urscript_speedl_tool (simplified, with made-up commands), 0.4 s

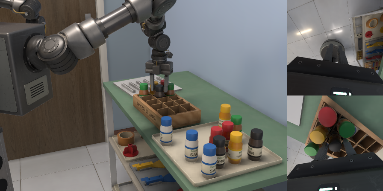R 59 492 1341, 0 100 0, 93 0 -36, 50. L -526 443 1590, 0 100 0, 99 0 -16, 16. Base. Camera 1375, -1 36 93, 100 2 0

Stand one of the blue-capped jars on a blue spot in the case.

right: speedl(in_tool([0.000, -0.001, -0.010, 0.00, 0.00, 0.00]), a=5)
right: rq_move(139)
left: speedl(in_tool([0.000, 0.000, 0.000, 0.00, 0.00, 0.00]), a=5)
left: rq_move(217)
set_base([0.000, 0.000, 0.000])
